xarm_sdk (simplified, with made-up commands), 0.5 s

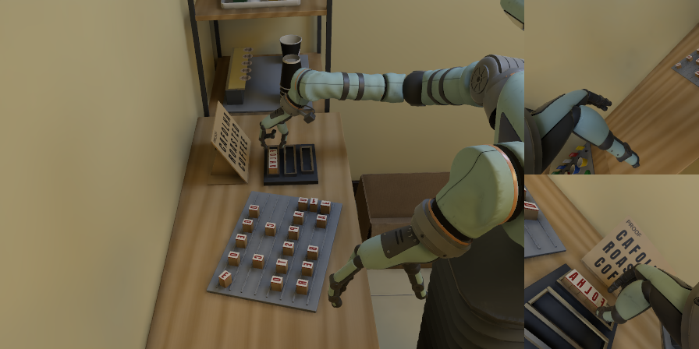R 540 -452 65, 1 1 -100, 100 0 1, 18, tips 12 18 104, 12 61 106, 6 37 59. L 392 324 392, 0 0 -100, -100 0 0, 81, tips 13 10 103, 18 -89 104, 3 -89 105. Base. Camera 491 738 903, 6 -78 -62, -100 -3 -6
right.set_servo_cartesian([540.0, -452.4, 65.1, 179.6, -0.3, 90.2])
right.set_gripper_position(190)
right.move_thumb(12.2, 17.9, 104.4)
right.move_index(12.5, 60.6, 105.7)
right.move_middle(5.7, 36.5, 59.2)
left.set_servo_cartesian([392.0, 323.9, 391.6, 179.9, 0.0, -90.0])
left.set_gripper_position(850)
left.move_thumb(12.7, 10.3, 103.3)
left.move_index(17.8, -89.0, 104.3)
left.move_middle(3.4, -89.5, 105.3)
base.move(0.0, 0.0, 0.0)

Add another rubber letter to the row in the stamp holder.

right.set_servo_cartesian([518.0, -367.2, 78.6, 179.6, -0.6, 85.1])
right.set_gripper_position(194)
right.move_thumb(11.9, 17.1, 104.4)
right.move_index(12.4, 61.0, 105.7)
right.move_middle(5.7, 36.5, 61.2)
left.set_servo_cartesian([391.8, 324.2, 391.5, 180.0, -0.1, -90.0])
base.move(0.0, 0.1, 0.0)
